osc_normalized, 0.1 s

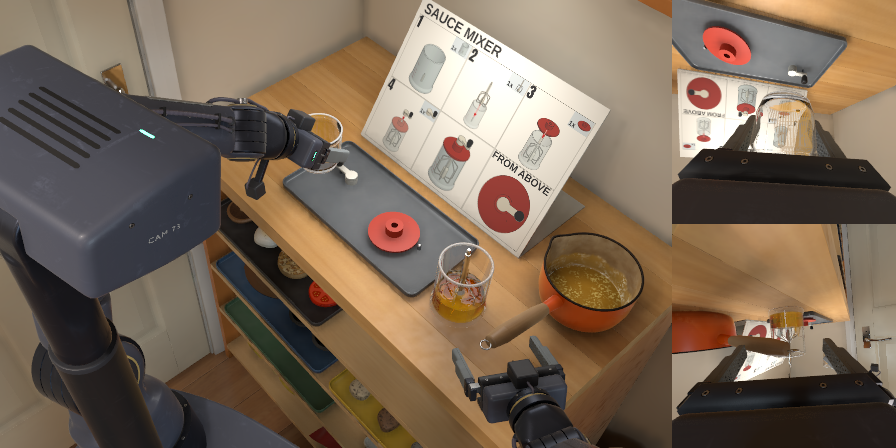R 438 -222 87, 68 63 -37, -68 74 0, 110. L 588 181 185, 76 -12 -64, 15 99 0, 76. Base. Camera -186 -328 1065, 55 34 -76, 53 -85 0

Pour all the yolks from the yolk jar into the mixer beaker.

[0.000, 0.000, 0.000, 0.000, 0.000, 0.000, -1.00, 0.058, 0.142, 0.002, 0.003, -0.004, 0.024, -0.20, 0.000, 0.000, 0.000]
